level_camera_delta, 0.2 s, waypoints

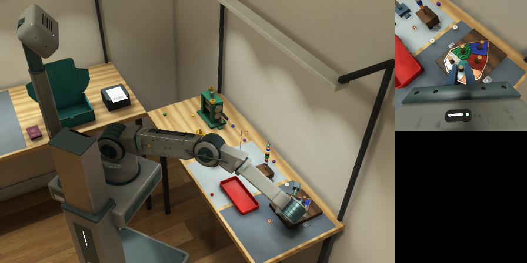R 352 1365 1102, 14 75 65, 98 -1 -20, 17. Base. Camera 1417, 0 66 75, 100 0 0

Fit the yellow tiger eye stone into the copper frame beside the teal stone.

R498488498501502500500 B500500500
